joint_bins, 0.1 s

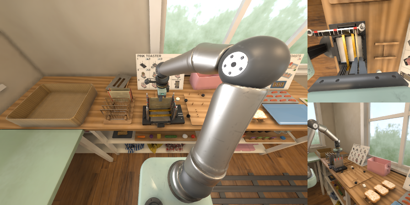R joints 23 20 43 113 -16 53 -64, 471 103 962, 0 1 -100, 100 3 0, 2. Torso joints 474. Base. Camera 9 150 1481, 64 0 -77, 0 -100 0

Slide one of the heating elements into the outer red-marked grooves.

128 129 128 128 127 127 128 0 128 128 128 128
